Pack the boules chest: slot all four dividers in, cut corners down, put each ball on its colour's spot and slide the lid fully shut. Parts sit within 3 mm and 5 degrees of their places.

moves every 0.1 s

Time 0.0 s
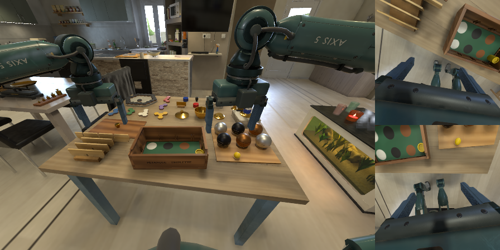C535 R528554321500600500599500510110e597511294 L430562341500600500599500510110e388519280

hold
B503502498
B512507492
B525513483
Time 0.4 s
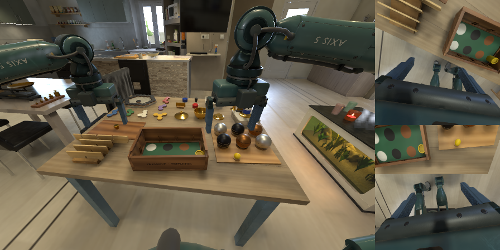C535 R527554321500600501599500510110e597511294 L430562341500600500599500510110e389519279

B537519475
B546524469
B552527466
B555528463
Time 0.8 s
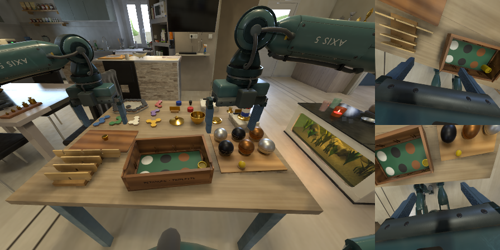C535 R528554321500600501599500510110e598511293 L430562341500600500599500510110e390519276

B554528463
B550526466
B543523471
B534518477
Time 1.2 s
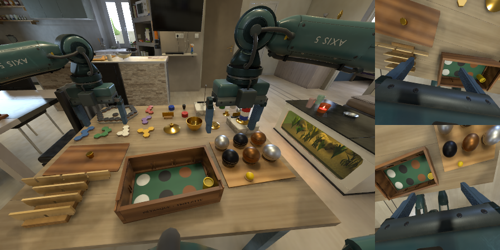C535 R528554320500600500599500510110e598511293 L430562341500600500599500510110e389519277

B523512484
B511505493
hold
hold
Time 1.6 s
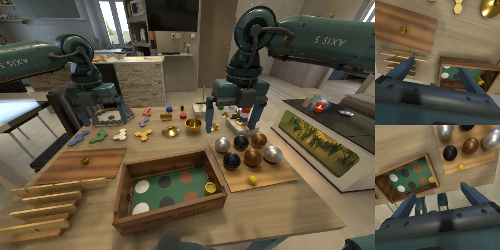C535 R528554321500600500599500510110e597511294 L430562341500600500599500510110e388519281

hold
hold
hold
hold
R507507509500508500500 L497502498500491500460
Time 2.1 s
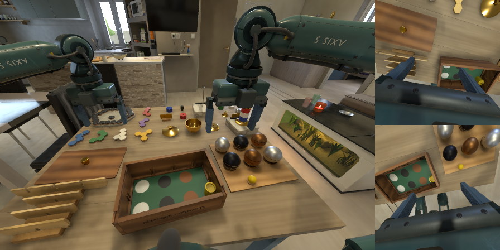C535 R528554321500600500599500510110e597511294 L430562341500600500599500510110e388519281

R516514521500518500500 L494504497500482500460
R525523533500528500500 L491505495500472500460
R531528540500534500500 L489506493500465500460
R534531544500538500500e508513500 L488508492500462500460
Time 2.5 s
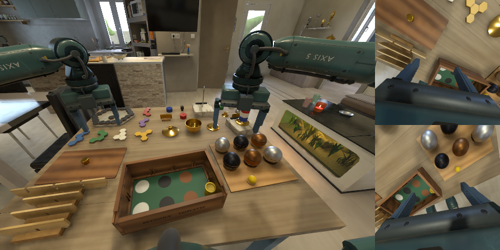C535 R537563333500600500596500473110e601516294 L427564339500600500588500547080e385520278

R535532546500540500500e504512502 L487508492500460500460
R535531546500540499500e500512505 L487507493500460500460
R535531545500539499500 L487508493500460500463
R534531545501538499500 L487508492500460500500e492499489
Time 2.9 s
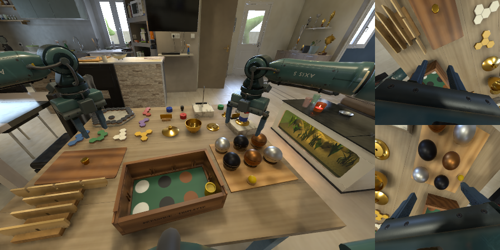C535 R553576352500600499565499424110e602522296 L421567336500600500547500588044e381520273

R532530543501537499500 L487508492500460500500e492500489
R526524535501530500500 L487507492500460500500e493500490
R519517525501522500500 L487508492500460500500
R509508513501511500500 L488507492500460500500
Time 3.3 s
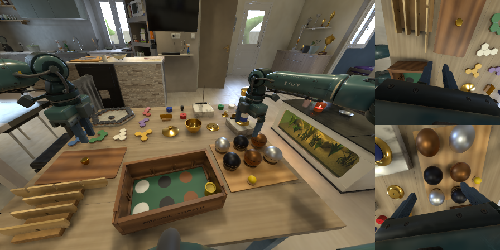C535 R565587367500600499525499403110e598527300 L415571333500600500489500599025e378521268

R501502505501503500500 L487507492500460500500
R499500501 L487508492500460500500
L487508492500460500500e494500489
L488507492500459500500
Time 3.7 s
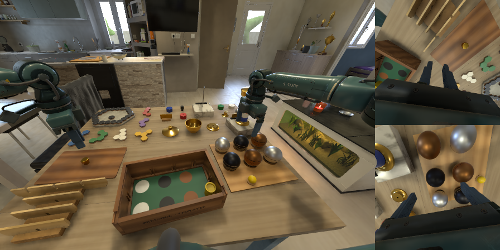C535 R565587368500600500522500402110e598527301 L411574330500600500441500581025e374522264

L488507492500459500500
L487508492500460500500
L487508493500460500500
L487507493500460500500
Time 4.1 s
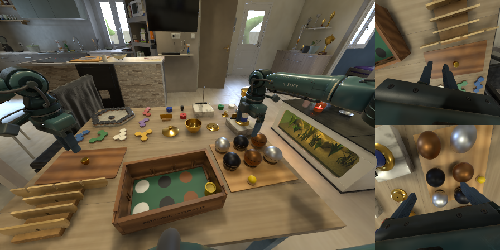C535 R565587368500600500522500402110e598527301 L404577326500600500403500526025e372524259

L487508492500460500500e495502489
L487508492500460500500
L488507492500460500500
L487507492500460500500
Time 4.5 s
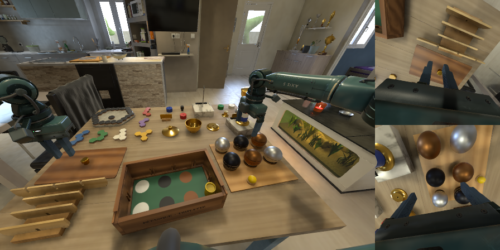C535 R565587368500600500522500402110e598527301 L399581323500600500406500467025e369525254

L487508492500460500500
L487508493500460500500
L487509493499460500500e497501491
L487510492500460500500
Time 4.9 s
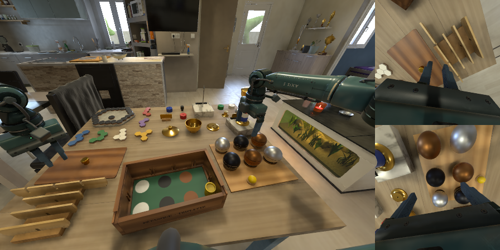C535 R565587368500600500522500402110e598527301 L393584320500600500441500420025e367528250

L488511492500460500500
L488513492500460500500
L488515493500462500500
L491518494500470500500
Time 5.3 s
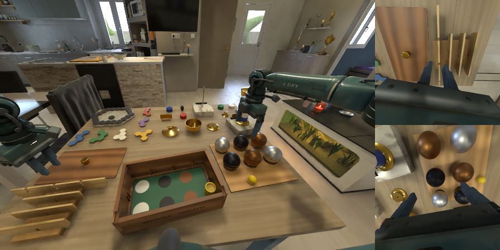C535 R565587368500600500522500402110e598527301 L388590317500600500495500400025e365531245

L494519496500480500500
L497512498500490500500
L499504500
hold
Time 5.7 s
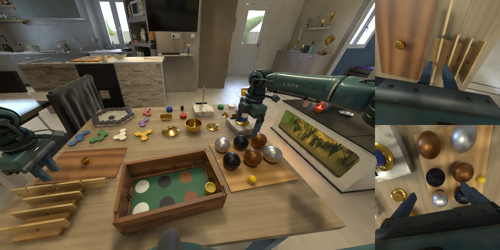C535 R565587368500600500522500402110e598527301 L386595316500600500514500401025e365533244

hold
hold
L499510499
L498522499499499501500
L498531499e500509505
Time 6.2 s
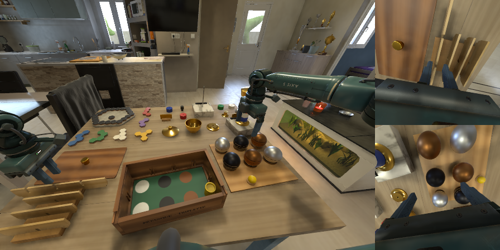C535 R565587368500600500522500402110e598527301 L386600315500600500514500401025e365534245

L499533500500500500500e499513503
L500528500e499511501
L500520500
L500510500
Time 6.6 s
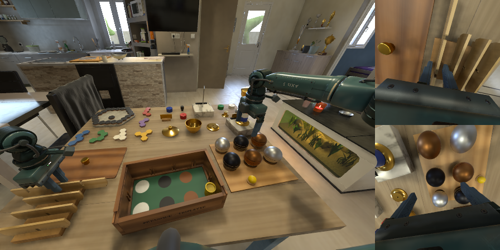C535 R565587368500600500522500402110e598527301 L385611315500600500514500401025e365538246

hold
hold
hold
L500500500500500500474
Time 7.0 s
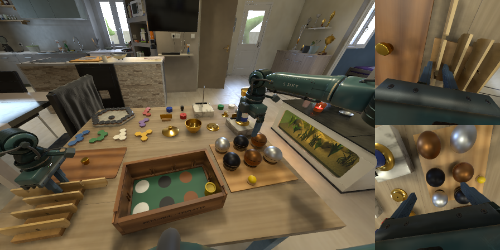C535 R565587368500600500522500402110e598527301 L385612315500600500514500401025e365538246

hold
hold
hold
hold
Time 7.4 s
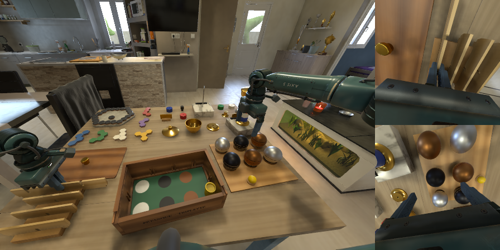C535 R565587368500600500522500402110e598527301 L385612315500600500514500401005e365538246

hold
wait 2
L500486501
L500470501
L501453500
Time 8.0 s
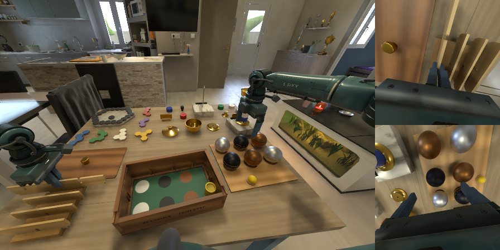C535 R565587368500600500522500402110e598527301 L385606315500600500514500401005e364537245

L503444500500503500500
L516447501500514500500
L530460501499526500500
R500500500 L539478500499535500500e506486516
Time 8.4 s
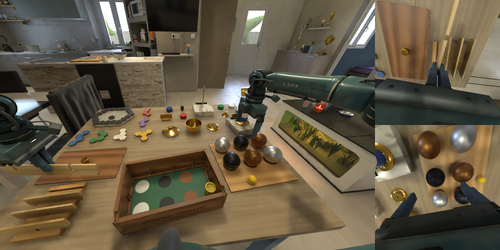C535 R565587368500600500522500402110e598527301 L392585315500600500494500400005e365533246

L543492500500539500500e506488516
L545499500500540499500e507490519
L545500501500539499500e509491522
L544500501500539499500e510491523
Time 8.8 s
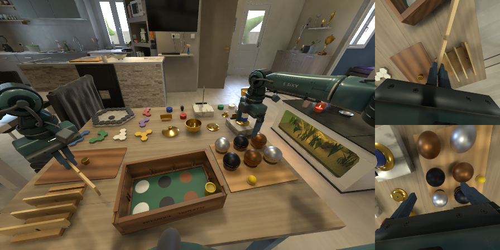C535 R565587368500600500522500402110e598527301 L411583315500600500440500420005e368528254

L544500500500540499500
L544500500500540500500
L544501500500539500500
L545500501500539499500
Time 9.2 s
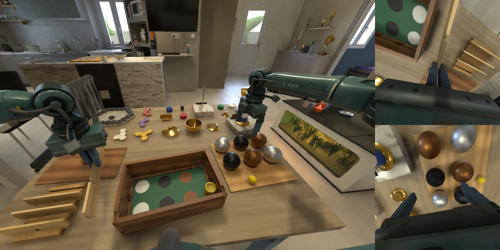C535 R565587368500600500522500402110e598527301 L430583315499600500405499468005e375525266

L544500500500540499500e521491528
L543500500500540499500
L544500501500540499500
L544500501500539500500
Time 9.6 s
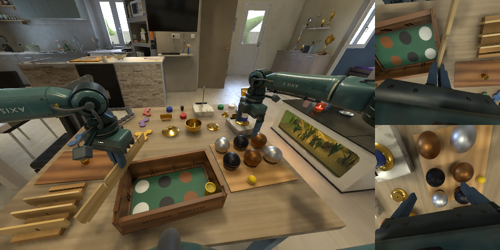C535 R565587368500600500522500402110e598527301 L449583315500600500404500527005e385522278

L545500501500540500500
L544500500500539499500
L544500500500540499500e532498524
L543501501501539499500
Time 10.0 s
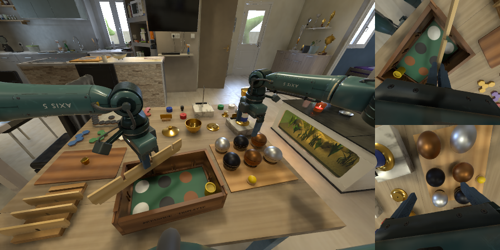C535 R565587368500600500522500402110e598527301 L468583315500600499436500577005e399522290

L541502501501537499500
L533506500500530500500
L523510500500520500500
L511507500500510499500
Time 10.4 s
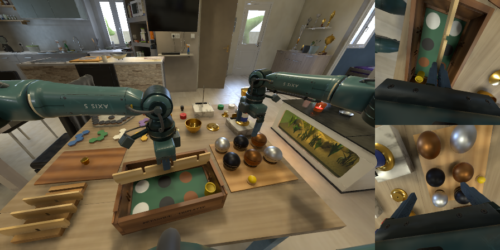C535 R565587368500600500522500402110e598527301 L483585315499600500475500597005e411524297

hold
hold
L500500500
hold
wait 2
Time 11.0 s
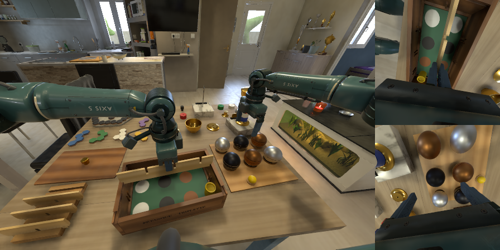C535 R565587368500600500522500402110e598527301 L484586315500600500477500597005e411524297

L501513499500500501500
L502527498
L501536498500501500500
L500537499
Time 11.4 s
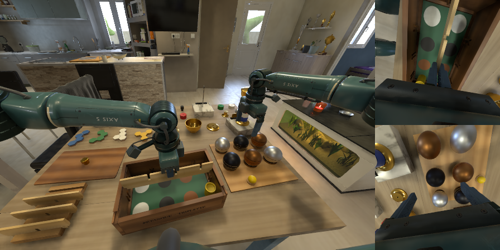C535 R565587368500600500522500402110e598527301 L484596315499600500478500597005e412529299

L500535499
L500528500
L500523500e502508502
L500518500
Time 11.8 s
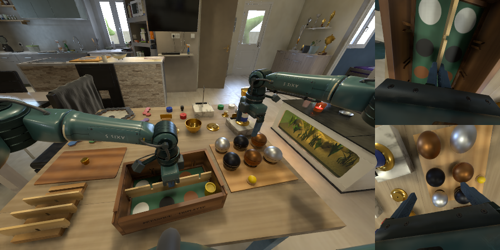C535 R565587368500600500522500402110e598527301 L484609315500600500478500598005e413535300

L500510500
hold
hold
hold
hold
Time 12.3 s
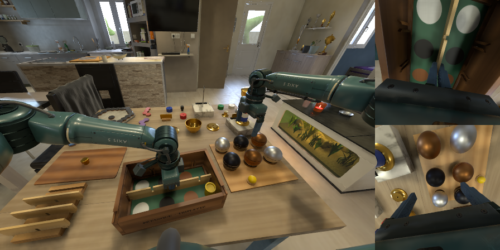C535 R565587368500600500522500402110e598527301 L484611315500600500478500598005e414536301

L500500500500500500521
hold
hold
hold
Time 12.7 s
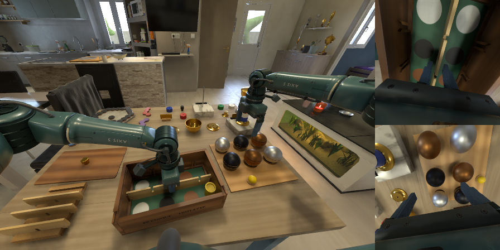C535 R565587368500600500522500402110e598527301 L484611315500600500478500598026e414536301

hold
hold
L500486500
L499471500
L495455500
